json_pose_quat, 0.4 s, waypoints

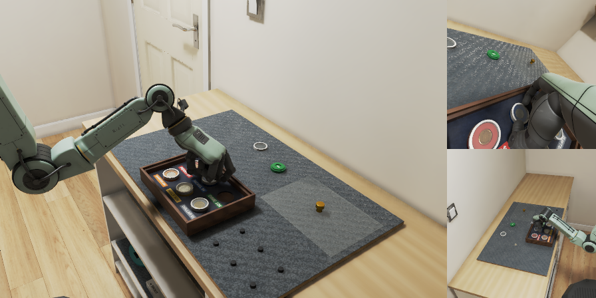R 528 -242 42, 0 0 -100, 42 -91 0, 23, tips 23 27 129, 23 84 130, 8 54 77, -14 51 68. Base. Camera -34 -903 674, 58 62 -52, 74 -67 1
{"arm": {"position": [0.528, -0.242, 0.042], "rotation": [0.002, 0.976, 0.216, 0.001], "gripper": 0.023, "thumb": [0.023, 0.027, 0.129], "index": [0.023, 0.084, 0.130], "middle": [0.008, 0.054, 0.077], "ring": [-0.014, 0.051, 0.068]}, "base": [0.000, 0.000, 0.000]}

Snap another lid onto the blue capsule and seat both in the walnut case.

{"arm": {"rotation": [0.001, 0.976, 0.216, 0.000], "gripper": 0.025, "thumb": [0.022, 0.025, 0.129], "index": [0.023, 0.086, 0.130]}}
